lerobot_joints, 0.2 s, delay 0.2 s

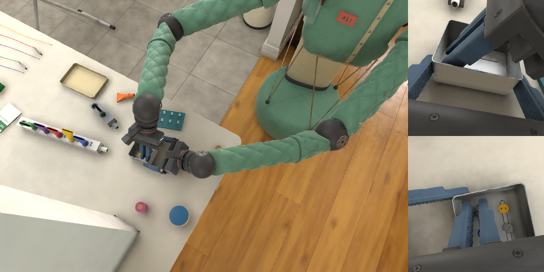R joints 40 58 -25 98 -123 83 22, 851 -554 30, 50 1 -87, -1 -100 -2, 9. L joints 60 -18 -53 54 -99 52 -46, 824 -535 23, -2 -91 -42, -100 2 0, 100. Torso joints 488. Camera 1035 -248 937, -34 -14 -93, -36 93 -1
{"right_j1.pos": 40.3, "right_j2.pos": 58.2, "right_j3.pos": -25.2, "right_j4.pos": 98.5, "right_j5.pos": -122.9, "right_j6.pos": 82.6, "right_j7.pos": 21.6, "right_grip.pos": 8, "left_j1.pos": 60.2, "left_j2.pos": -17.7, "left_j3.pos": -53.0, "left_j4.pos": 54.5, "left_j5.pos": -99.4, "left_j6.pos": 52.1, "left_j7.pos": -45.9, "left_grip.pos": 90, "t1.pos": 487.9}

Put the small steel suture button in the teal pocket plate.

{"right_j1.pos": 39.9, "right_j2.pos": 61.9, "right_j3.pos": -21.8, "right_j4.pos": 103.8, "right_j5.pos": -119.4, "right_j6.pos": 86.4, "right_j7.pos": 23.5, "right_grip.pos": 8, "left_j1.pos": 60.2, "left_j2.pos": -17.7, "left_j3.pos": -53.1, "left_j4.pos": 54.6, "left_j5.pos": -99.5, "left_j6.pos": 52.1, "left_j7.pos": -45.7, "left_grip.pos": 87, "t1.pos": 487.4}
